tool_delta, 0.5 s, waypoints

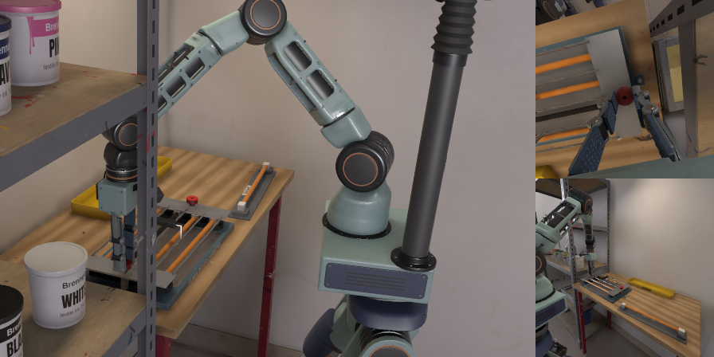R -242 723 1221, 0 100 1, -27 1 -96, 27. Base. Camera 795, 3 39 92, 100 -7 0

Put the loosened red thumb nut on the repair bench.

R499502493499500489473 B500499500
